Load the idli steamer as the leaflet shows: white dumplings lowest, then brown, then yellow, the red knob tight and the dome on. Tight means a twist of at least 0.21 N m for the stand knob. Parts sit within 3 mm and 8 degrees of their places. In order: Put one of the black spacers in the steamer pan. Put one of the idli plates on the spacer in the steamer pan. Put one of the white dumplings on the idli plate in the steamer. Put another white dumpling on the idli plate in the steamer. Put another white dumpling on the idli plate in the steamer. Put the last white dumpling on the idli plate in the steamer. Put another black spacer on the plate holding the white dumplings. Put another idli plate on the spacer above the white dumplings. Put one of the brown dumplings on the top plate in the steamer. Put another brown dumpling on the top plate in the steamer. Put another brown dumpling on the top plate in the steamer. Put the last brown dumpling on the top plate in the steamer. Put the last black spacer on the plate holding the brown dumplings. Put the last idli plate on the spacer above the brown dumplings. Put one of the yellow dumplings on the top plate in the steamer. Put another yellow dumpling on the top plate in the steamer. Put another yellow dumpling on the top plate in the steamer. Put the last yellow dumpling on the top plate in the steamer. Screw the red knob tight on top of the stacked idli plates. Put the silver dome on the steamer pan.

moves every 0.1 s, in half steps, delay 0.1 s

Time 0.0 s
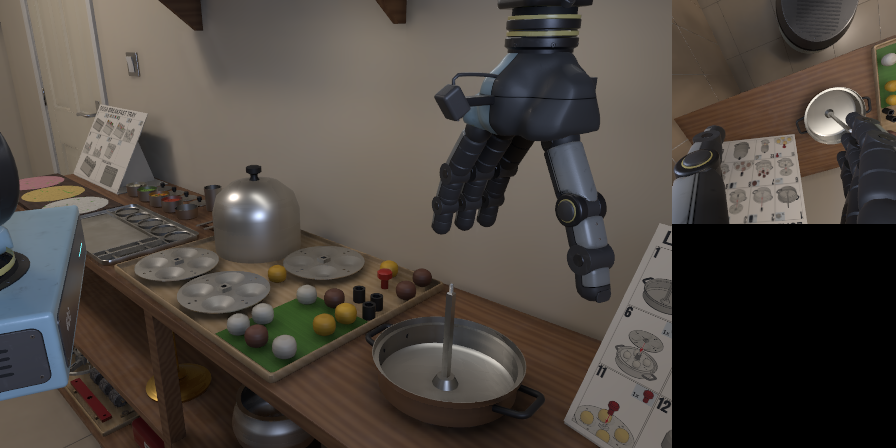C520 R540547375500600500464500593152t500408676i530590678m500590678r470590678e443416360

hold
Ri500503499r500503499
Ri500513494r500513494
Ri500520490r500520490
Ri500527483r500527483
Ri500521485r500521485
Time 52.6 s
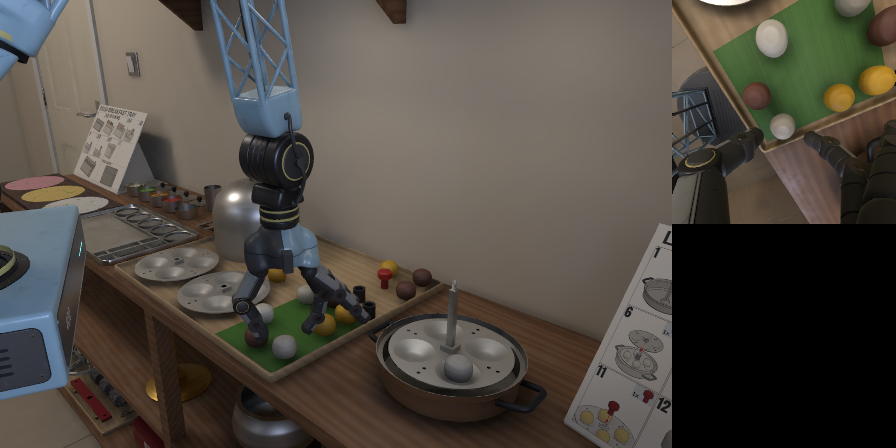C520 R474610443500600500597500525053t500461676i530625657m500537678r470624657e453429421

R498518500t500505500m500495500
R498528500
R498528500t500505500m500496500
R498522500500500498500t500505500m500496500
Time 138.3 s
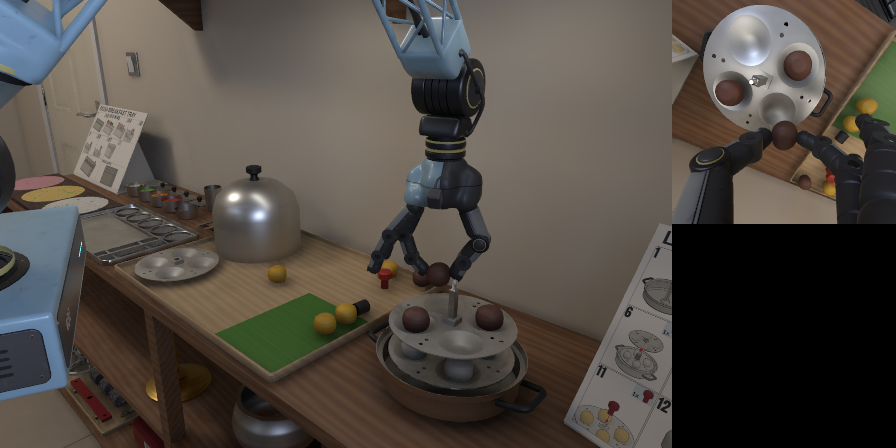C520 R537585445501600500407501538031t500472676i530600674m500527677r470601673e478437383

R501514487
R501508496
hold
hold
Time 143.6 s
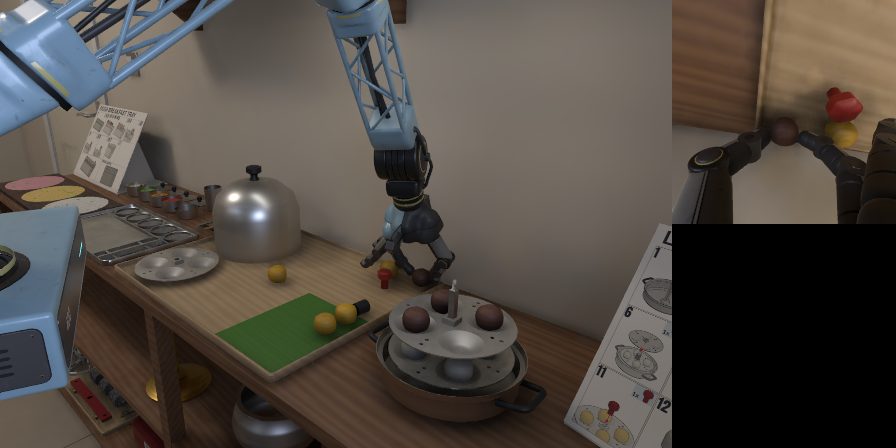C520 R540616508521593528420500560034t500471676i530621660m500528678r470625657e484461429

R500486498t500502499i500503498m500496499r500499501
R499468496500502500500t500504498i500498501m500492497r500495505
R493440481500512500500i500494504r500491507
R483422461500522500500t500505499i500492506r500492507
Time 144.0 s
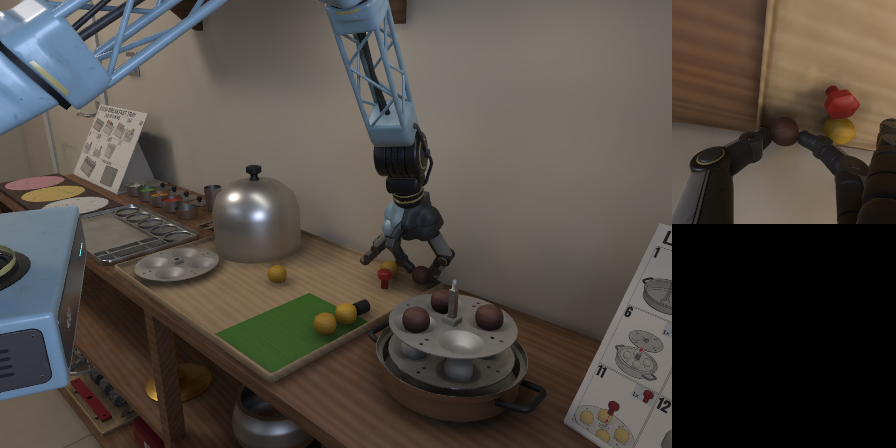C520 R540613508522593528421500561032t500472676i530621660m500527678r470623659e483459428

R474422440500530500500i500492506r500492506
R469434429500536500500i500492505m500494499r500492506
R470448425498540500500i500492505
R472450426498542500500i500492505m500493499r500495503e411438515
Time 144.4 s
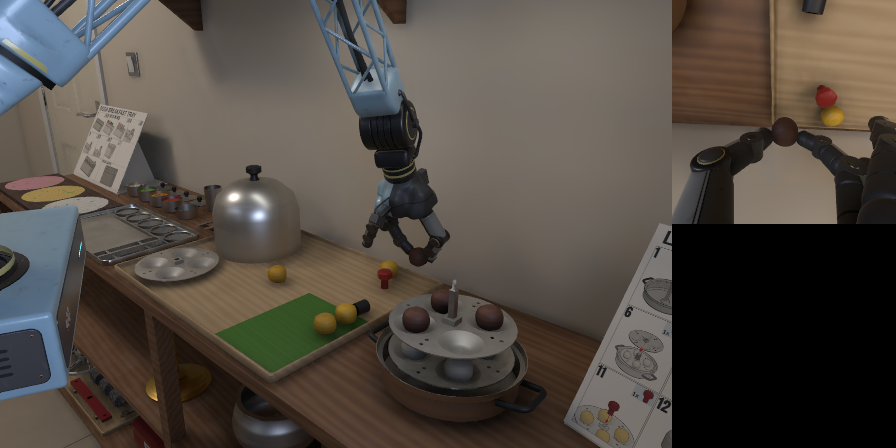C520 R535598495528593524436499577030t500474676i530609668m500526677r470611668e466440426

R474450424498542500500i500493504
R476450424498542500500t500504499i500494503r500497501
R480452423498540500500t500505499i500496502m500493498r500496502
R484452424498540500500r500495503
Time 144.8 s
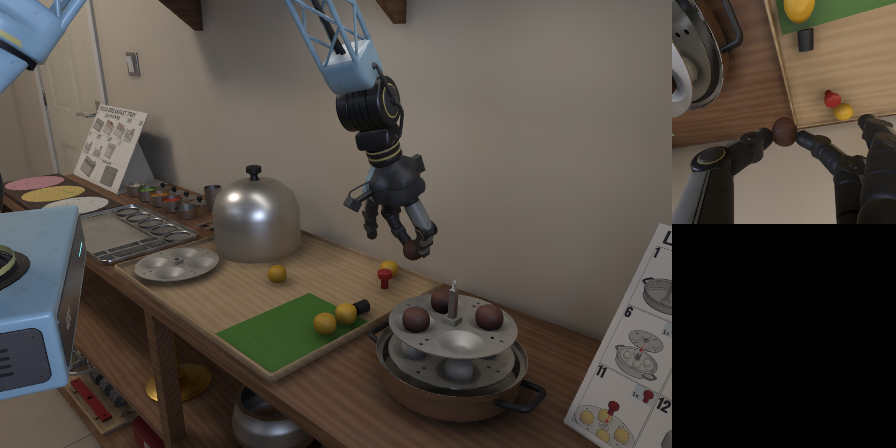C520 R530588480533593515461499592028t500474676i530601673m500526678r470606671e451430426

R488452425498542500500r500495503
R490452424498542500500
R495454425498542500500
R499458424498542500500
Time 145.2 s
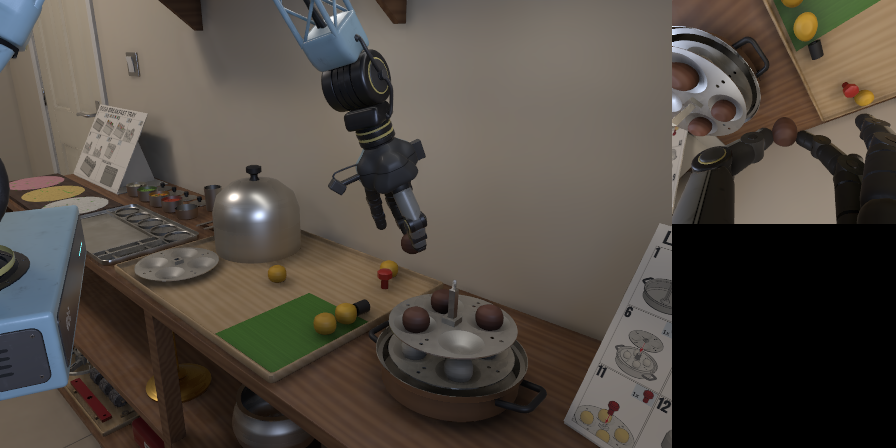C520 R528579467535593507484499599028t500475676i530600673m500525678r470601673e442424424

R503460425498542500500
R505464425496540501500
R511468424496540501500
R515476423498540500500
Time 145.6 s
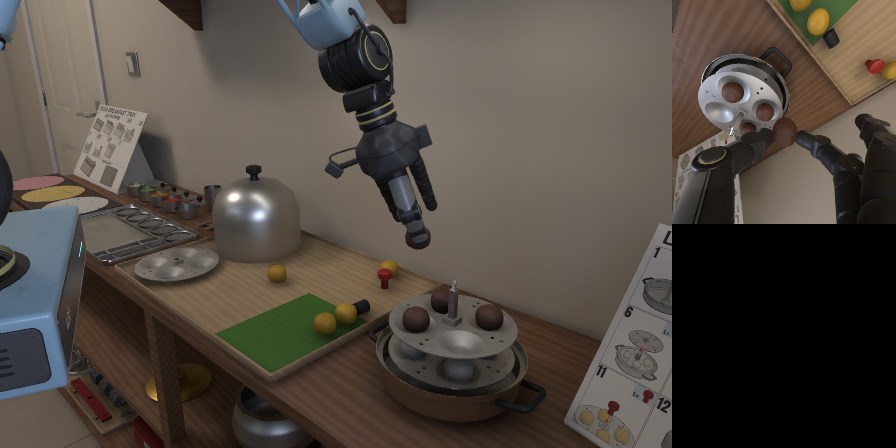C520 R528571451535593496513499599027t500475676i530600674m500525678r470601674e434420421

R519484424498542499500
R521490423498542500500
R521504425498540500500
R525518424498540500500
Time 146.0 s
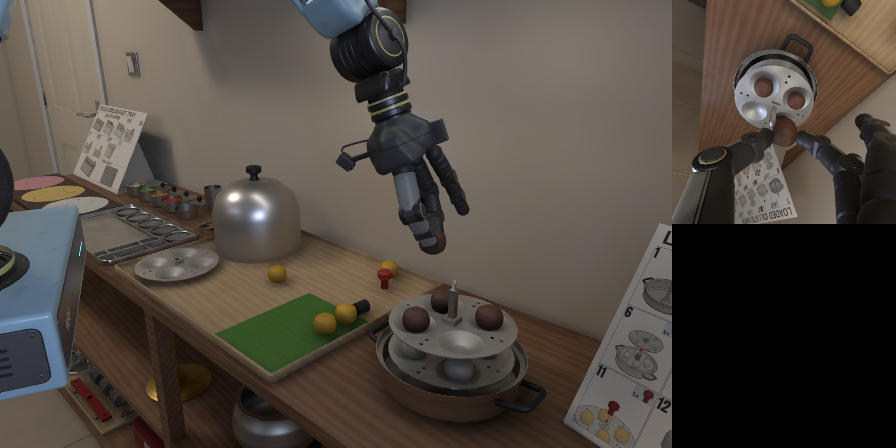C520 R532567434532594485543500590027t500475676i530600674m500525678r470601674e434419420

R525540424498540500500
R527558430500538500500
R522570444500530498500
R514570462500520498500
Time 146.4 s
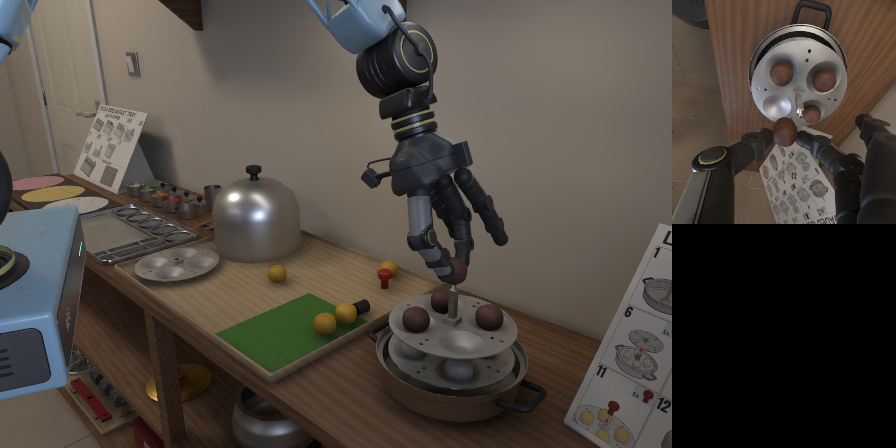C520 R536574421527594478564500577027t500475676i530600674m500525678r470601674e441424424

R506554482
R503534493
R500514498500500500500
R498504500
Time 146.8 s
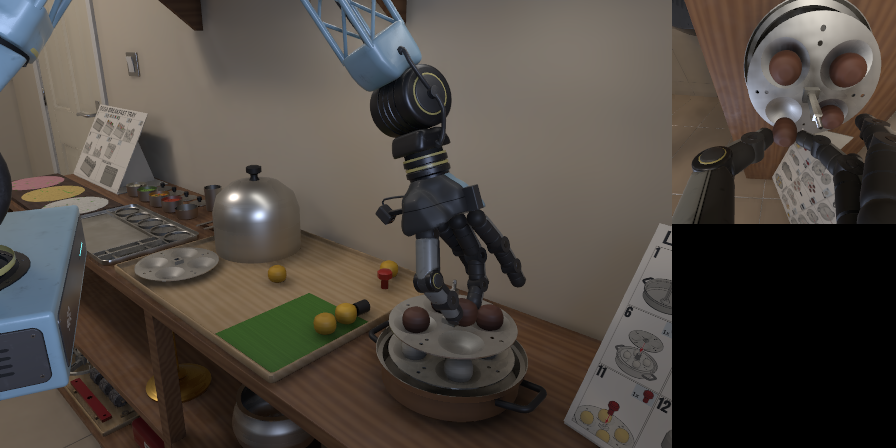C520 R538586415526593475570500571027t500475676i530600674m500525678r470601674e449430429

hold
hold
hold
R500512498
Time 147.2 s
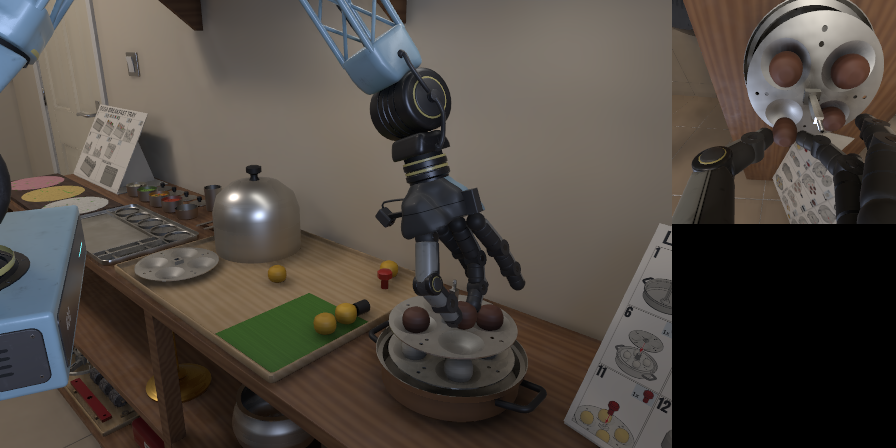C520 R538586415525593475570500571027t500475676i530600674m500525678r470601674e449431430

R499524496
R499534496
R500532498
R498526499
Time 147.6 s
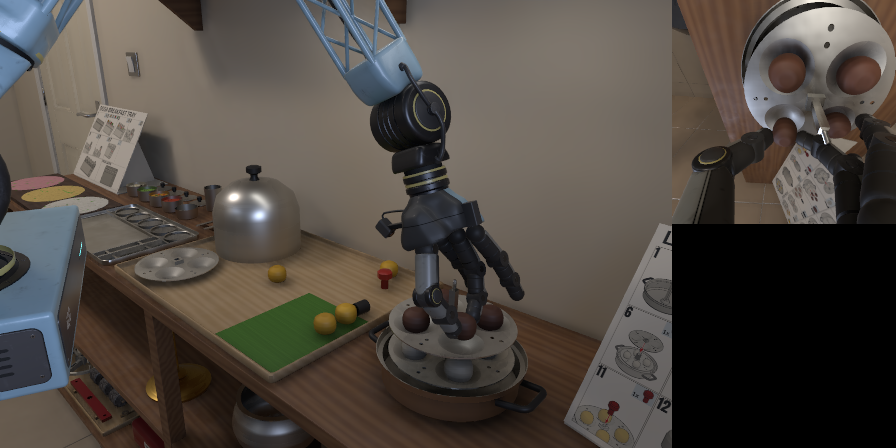C520 R538591415525593475570500571027t500475676i530600674m500525678r470601674e451433431

R500518500
R500508500
hold
hold
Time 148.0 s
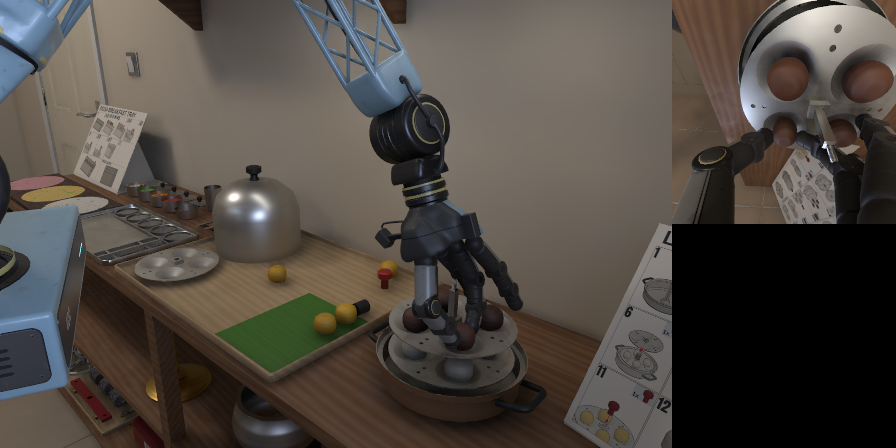C520 R538594415525593475570500571027t500475676i530600674m500525678r470601674e453435433

hold
Rt500502499m500496499
R500498500t500501500m500499500
Rt500499500m500501500
Rt500499500
Rt500499500m500501500
R500496500t500498500m500501500
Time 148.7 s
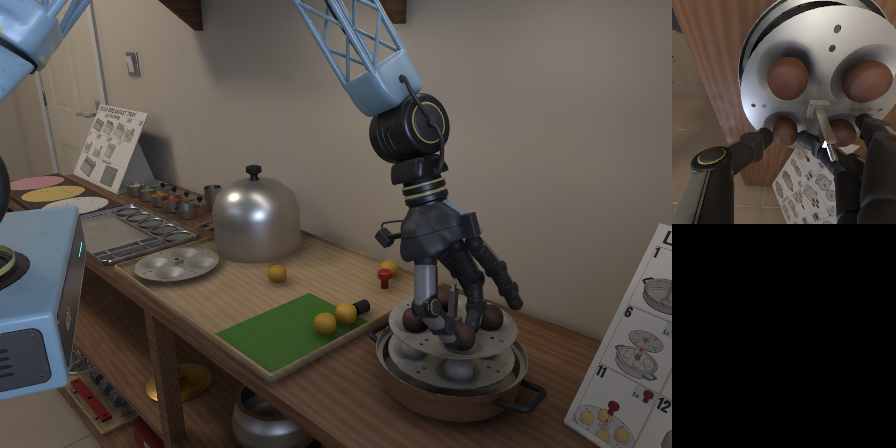C520 R538594415525593475570500571030t500473676i530600674m500527678r470601674e453435433

R500484500t500495500i500502499m500505500r500502499
R501466504t500492500i500513493m500507500r500512492
R505442519500492498500t500493500i500518489m500505500r500516490e458472489
R509424539497480497500i500516489r500516489e446466490
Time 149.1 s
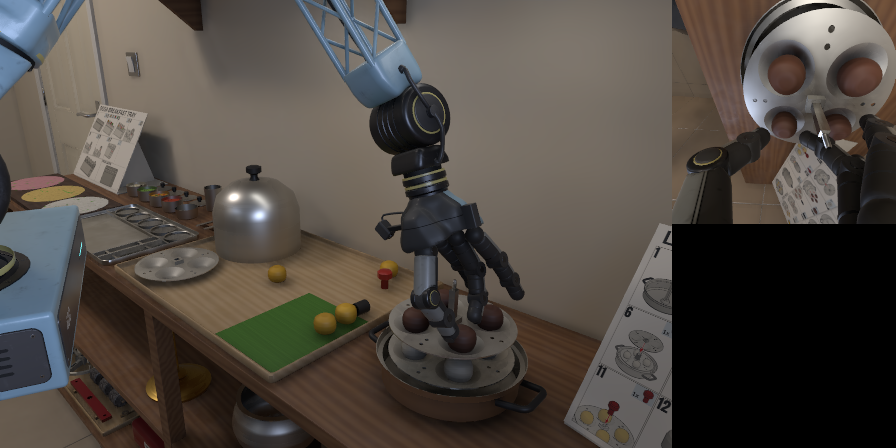C520 R538590415526593475570500571041t500468676i530608670m500532678r470607670e452433431

R508428560496470493500i500511491r500512491e443468495
R508444570496464491500i500507494r500508493
R501464574496460491500i500505496
R493472574496458491500
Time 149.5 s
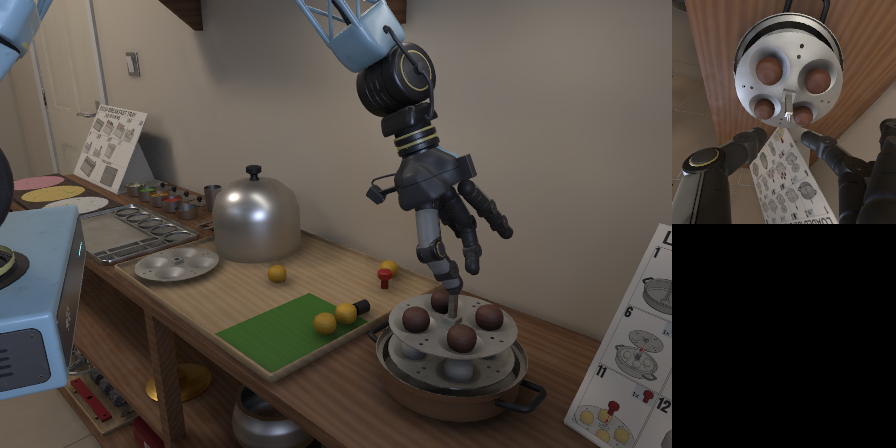C520 R540577427535591480553498585045t500465676i530622659m500533678r470622659e441427430

R481480566498458490500i500501499r500502499
R475484561498460490500
R470488556500460490500
R466494555500458490500i500503497
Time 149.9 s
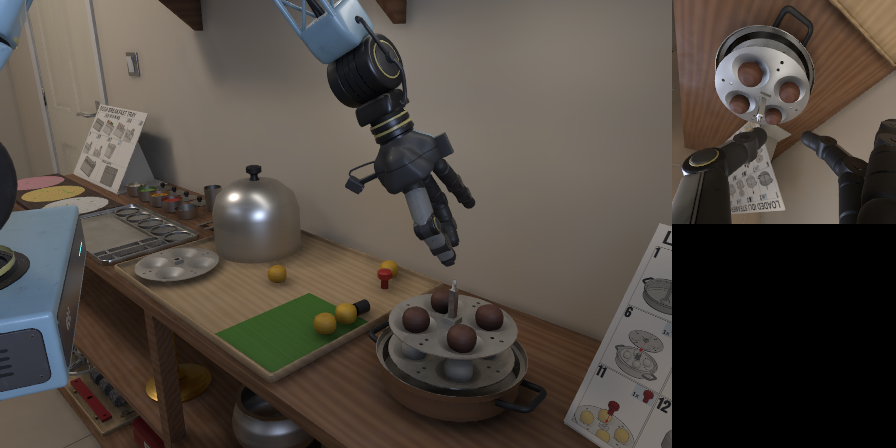C520 R535572442547588491524498597045t500465676i530621660m500533678r470625657e431423431

R461500552502458489500
R457506551502460489500
R454512550502460489500
R454518548504458489500
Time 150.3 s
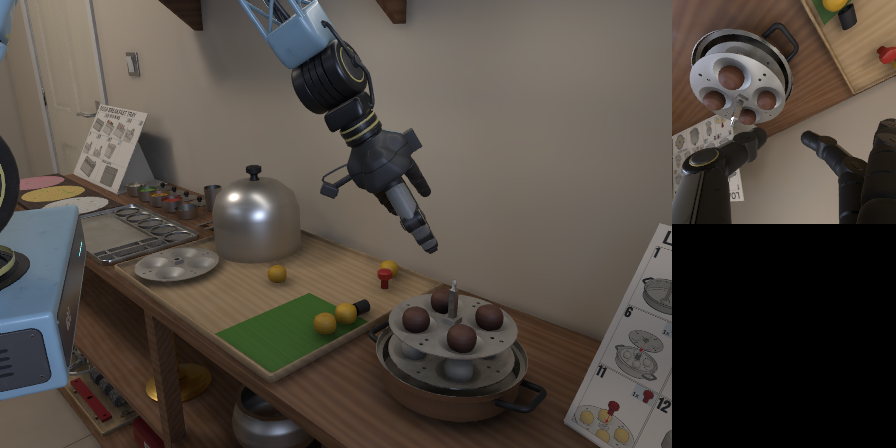C520 R527573453553584506495496600045t500465676i530622660m500533678r470625657e422423435

R453524546504458491500i500504496
R451532546504458491500
R451538546504458491500
R451542546506458490500
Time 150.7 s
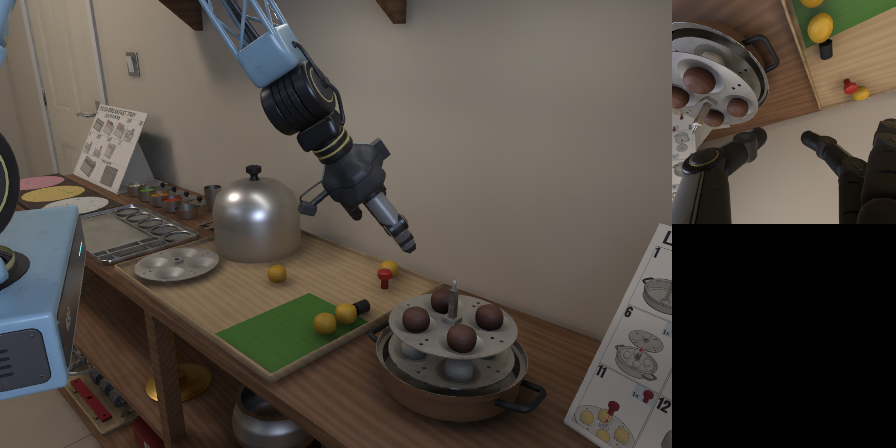C520 R518579463555580524466495594045t500465676i530622660m500533678r470625657e416427444

R455548545506460492500i500505496
R455554545506458492500
R455568545507458494500i500502498
R459580543509462494500
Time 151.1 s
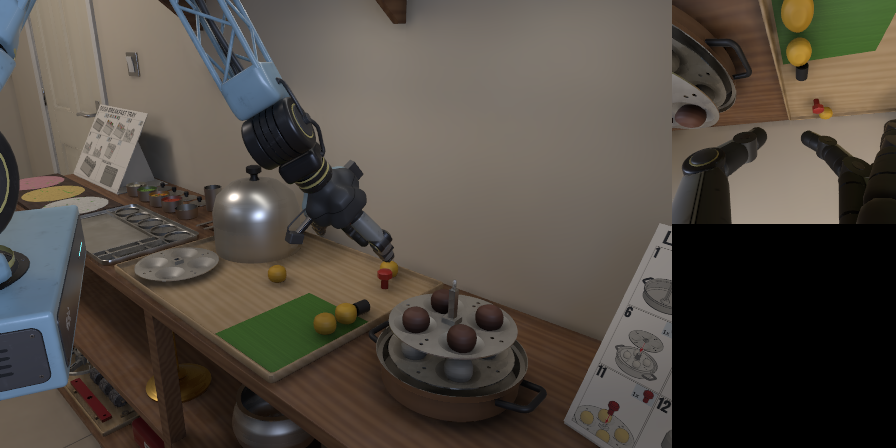C520 R510588472551577539443495582045t500465676i530625657m500533678r470625657e415434454

R474586529507474496500
R487580515504486499500
R497560505502494500500
R500538498
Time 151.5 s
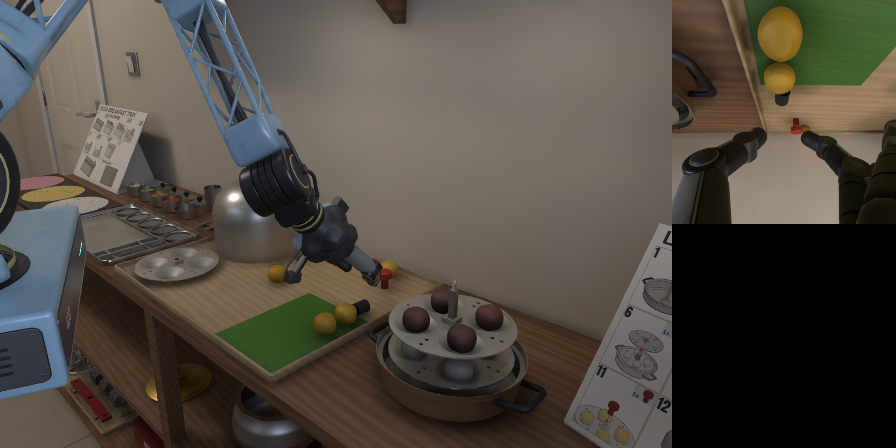C520 R505603477545574549431494572045t500465676i530625657m500533678r470625657e421451469

R500518498
hold
hold
hold
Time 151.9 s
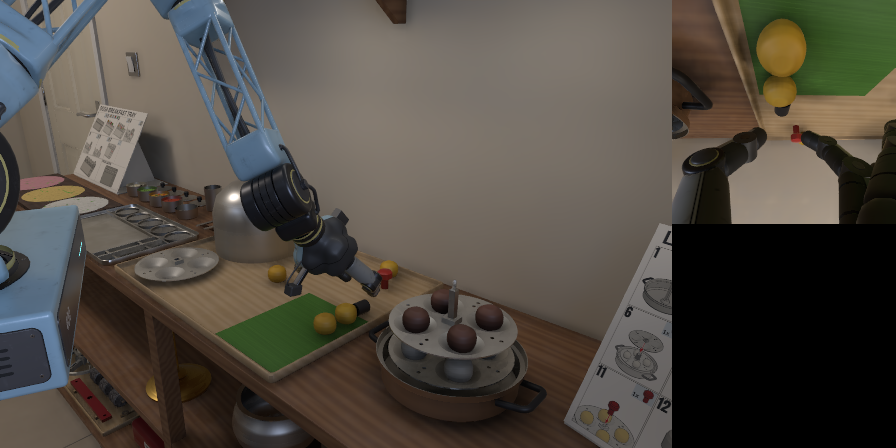C520 R504607477545574550431494572045t500465676i530625657m500533678r470625657e423456473

R500506500t500502500m500498500
R500516500t500505500m500495500
R500526500t500505500
R500532500t500505500m500495500
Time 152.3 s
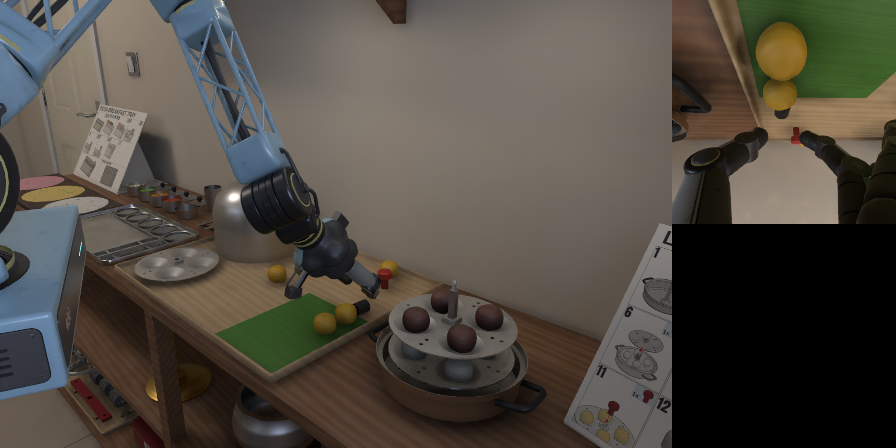C520 R504609477545574550431494572040t500467676i530625657m500530678r470625657e424458474

R500536500t500505499i500498502m500492498r500498501
R500536500t500501500i500499500m500499500r500500499
R500532498t500503499i500499500m500496499r500500499
R498526499t500500501i500501499m500502501r500502499
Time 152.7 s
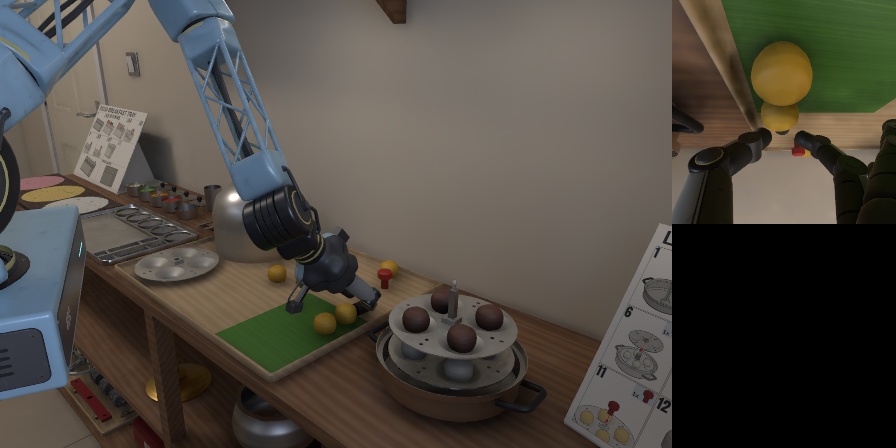C520 R505617477545574550431494572030t500471676i530623658m500525677r470623657e426466479

R500518500r500501500
R500512500
hold
Rt500500499
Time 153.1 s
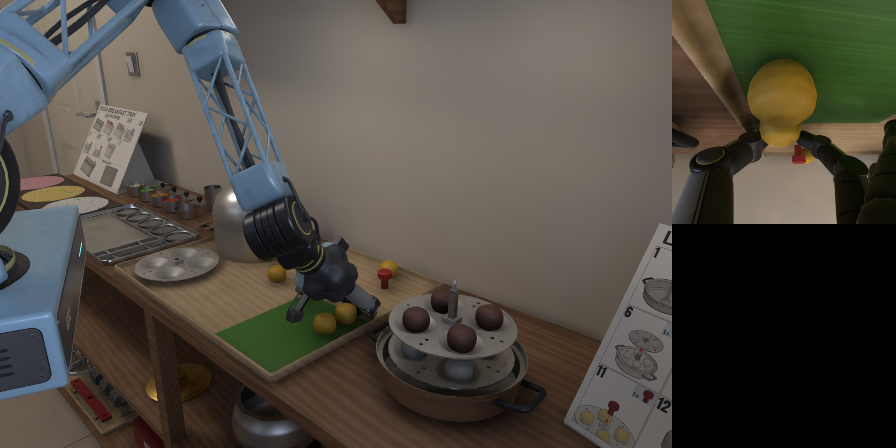C520 R504619477545574550431494572031t500472676i530625657m500526678r470625657e427469481

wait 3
Rt500503500m500497500
Rt500504500m500495500
hold
Rt500504500m500495500
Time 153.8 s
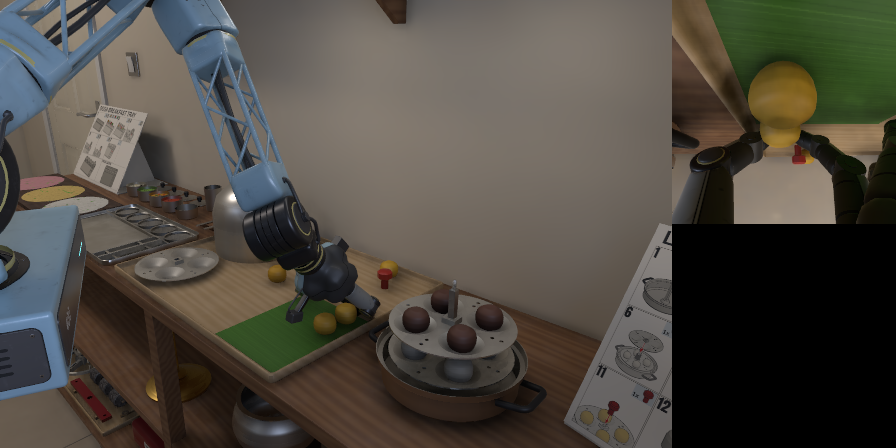C520 R504619477545574550431494572025t500474675i530624657m500522678r470625657e427469481

Rt500504500m500495500
Rm500495500
Rt500501500i500499501m500497499r500499501
Rt500503499i500495505m500492497r500496503
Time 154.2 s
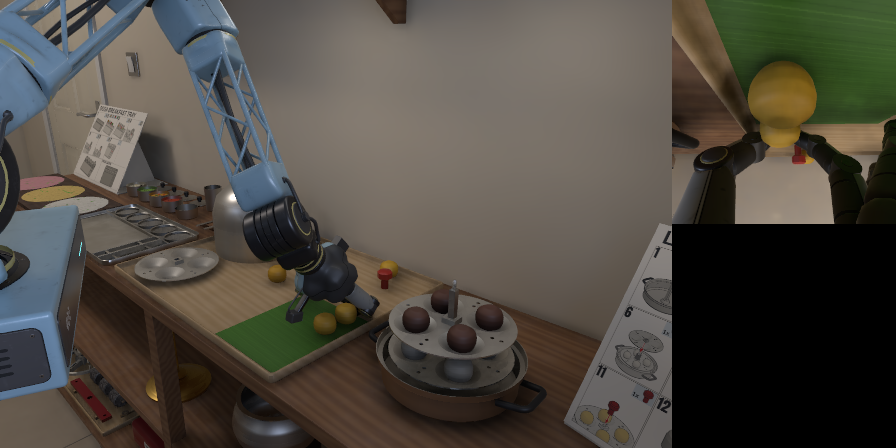C520 R504619477545574550431494572021t500476676i530624657m500520679r470625657e427469481

Rt500505498i500493506m500490496r500493506
Ri500493506r500493506
Rt500507498i500492506m500490497r500492506
Ri500492506r500492506
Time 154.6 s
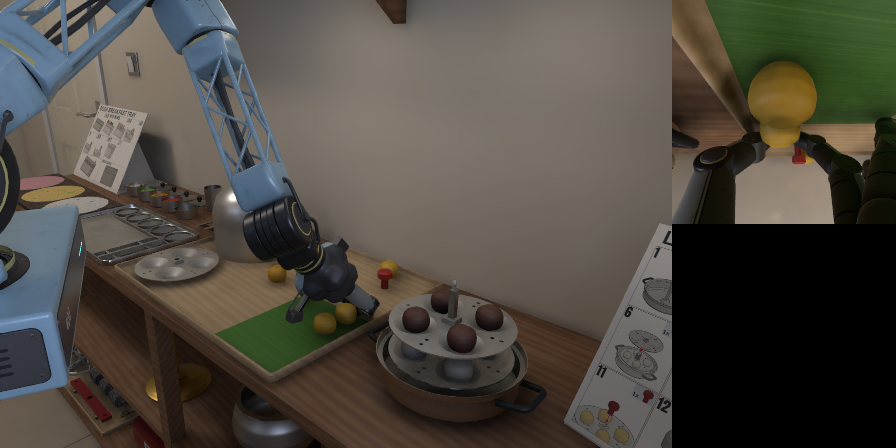C520 R504619477545574550431494572019t500476675i530617663m500519678r470618663e427469481

R500494500i500492506r500492506
R500484500i500492505r500492505e490486494
R500466500e486466483
R500444500e480440468
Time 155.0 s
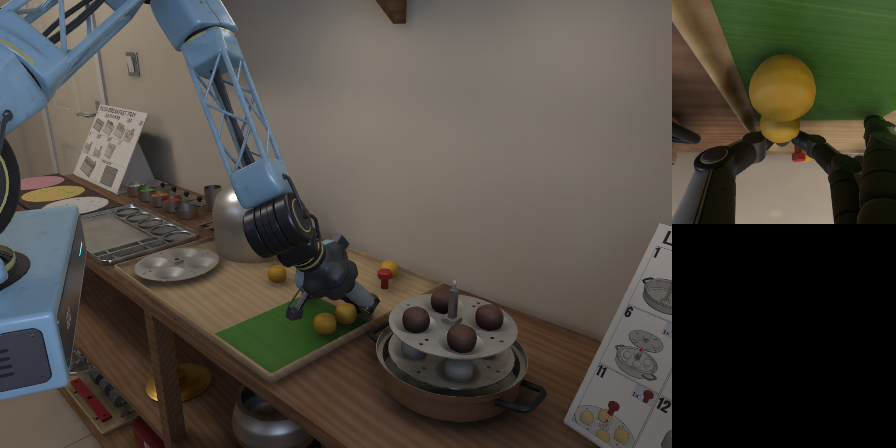C520 R504617477545574550431494572019t500477675i530607671m500519678r470607671e427468480

R500430500495504505500i500495503r500495503e469420454
R501434498489512513500i500494503r500494503e462408443
R504440499482520519500
R507446496480524519500
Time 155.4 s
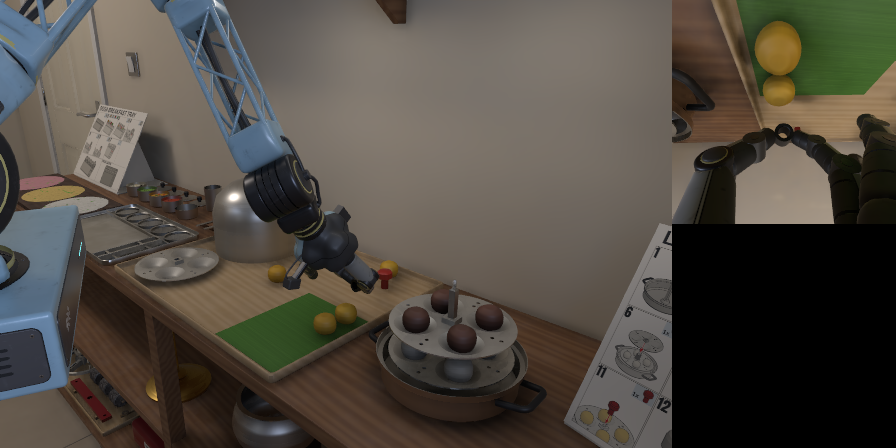C520 R504605477543578545435493575019t500477675i530601674m500519678r470601674e421454472

R510450491480524519500i500496502r500496502
R510462491483520514500
R509474494488514511500
R504484493492512508500
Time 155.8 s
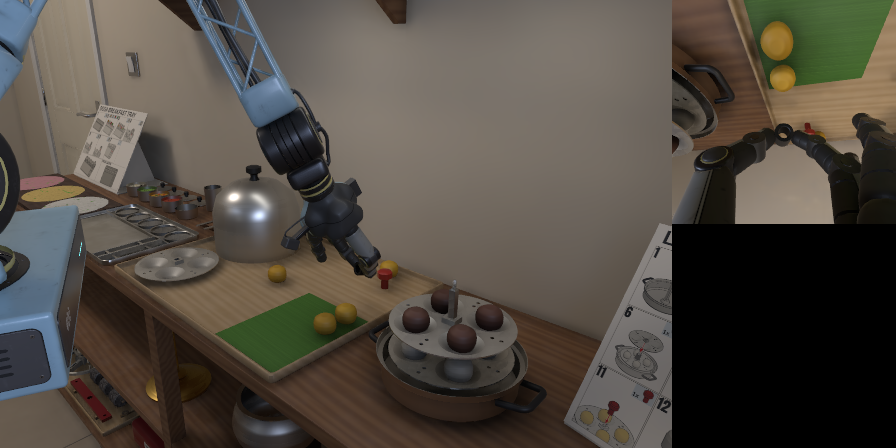C520 R506597475539587528447497585019t500477675i530597676m500519678r470597676e422436455

R505484495494510508500
R505484495496510507500
R504484493496510507500
R506486492496508507500
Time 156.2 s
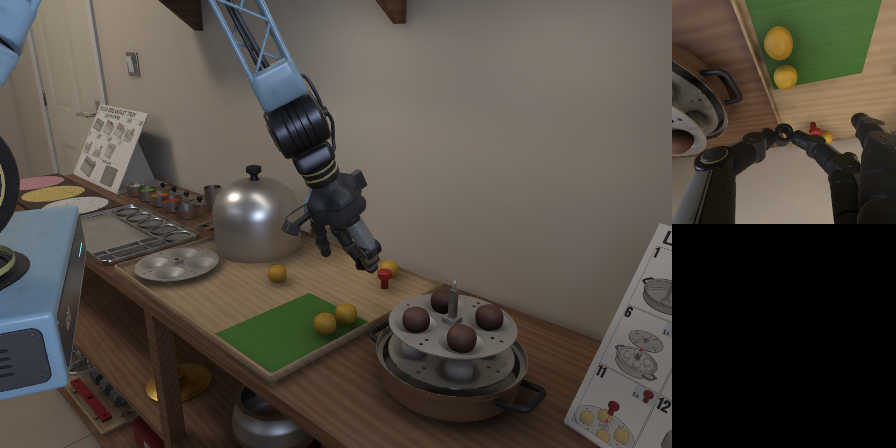C520 R507593474537591521454498589019t500477675i530596676m500519678r470596676e430429441

R507488494495508505500
R507488494495508505500
R503490493497508505500
R506488492497508507500
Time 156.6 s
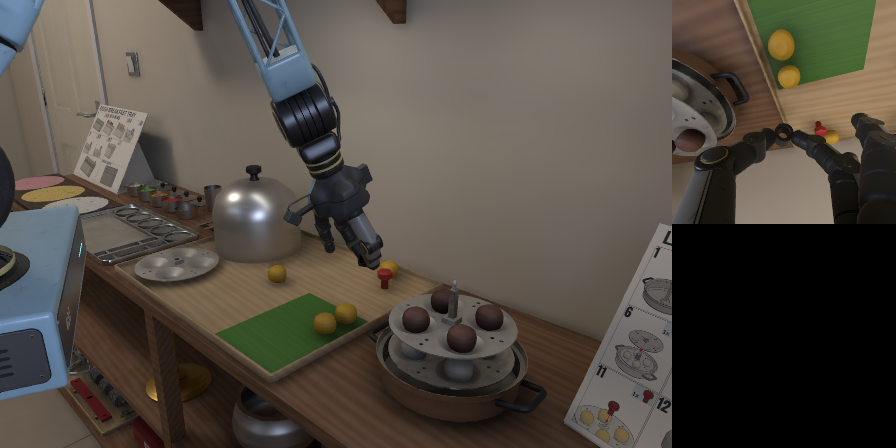C520 R508591473535592516459499591019t500477675i530596676m500519678r470596676e439425429

R504488493497508507500
R507488494497508507500
R504490493497508505500
R504490493497506505500
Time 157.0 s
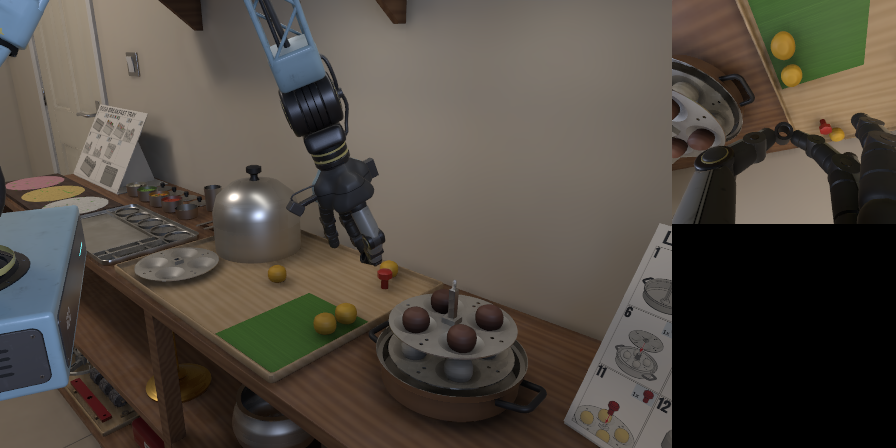C520 R509589471532594513464499593018t500477675i530596676m500518678r470596676e445424421

R509484488496512509500e519496469
R519472477493524514500e523496458
R525464467494532520500e527496448
R527462465495534522500e532498443
